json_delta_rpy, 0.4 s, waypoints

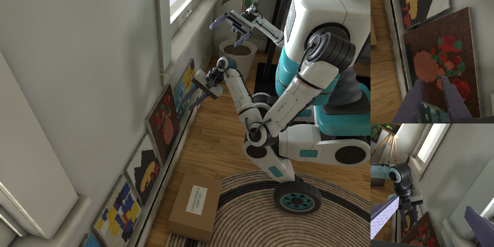R 383 -151 699, 35 93 -7, 88 -30 37, 128. L 486 94 465, 58 7 -81, 81 0 58, 36. Camera 258 943 1148, 20 -71 -67, -96 -27 0

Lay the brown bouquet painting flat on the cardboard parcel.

{"right": {"position": {"x": -0.4, "y": 0.2, "z": 0.5}}, "left": {"position": {"x": 62.6, "y": -0.2, "z": 15.5}, "rotation": {"roll": -0.4, "pitch": -12.1, "yaw": 0.1}}}
